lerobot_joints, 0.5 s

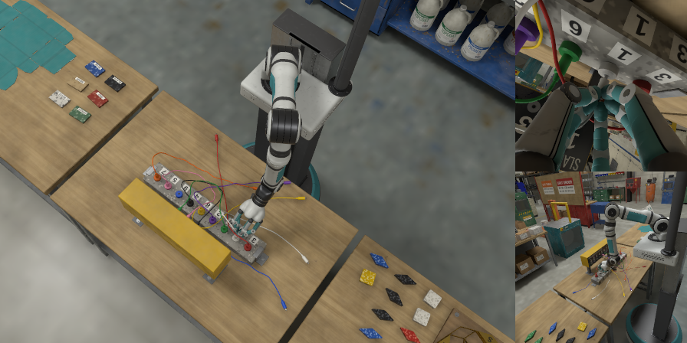R joints -34 63 123 33 -51 -61, 518 180 109, 72 -3 -69, 33 89 31, 8, tips 0 -12 147, 12 -4 147, 7 10 147, -7 9 147, -12 -4 147. Torso joints 935. Base. Camera 1022 525 1965, -37 -22 -90, -61 79 6
{"j1.pos": -33.9, "j2.pos": 62.8, "j3.pos": 122.7, "j4.pos": 33.2, "j5.pos": -51.0, "j6.pos": -60.6, "grip.pos": 5, "thumb_x.pos": 0.0, "thumb_y.pos": -12.3, "thumb_z.pos": 146.7, "index_x.pos": 12.1, "index_y.pos": -4.0, "index_z.pos": 147.4, "middle_x.pos": 7.5, "middle_y.pos": 9.8, "middle_z.pos": 146.9, "ring_x.pos": -7.1, "ring_y.pos": 9.3, "ring_z.pos": 146.5, "little_x.pos": -11.9, "little_y.pos": -3.7, "little_z.pos": 146.7, "t1.pos": 935.1, "forward.pos": 0.0, "left.pos": 0.0, "turn_left.pos": 0.0}

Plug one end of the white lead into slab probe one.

{"j1.pos": -33.6, "j2.pos": 65.0, "j3.pos": 121.1, "j4.pos": 32.7, "j5.pos": -51.2, "j6.pos": -60.3, "grip.pos": 7, "thumb_x.pos": 0.0, "thumb_y.pos": -11.9, "thumb_z.pos": 146.9, "index_x.pos": 11.1, "index_y.pos": -3.6, "index_z.pos": 147.0, "middle_x.pos": 7.2, "middle_y.pos": 9.2, "middle_z.pos": 146.9, "ring_x.pos": -13.2, "ring_y.pos": -10.9, "ring_z.pos": 137.5, "little_x.pos": 6.5, "little_y.pos": 13.1, "little_z.pos": 131.2, "t1.pos": 934.7, "forward.pos": 0.1, "left.pos": -0.1, "turn_left.pos": 0.0}
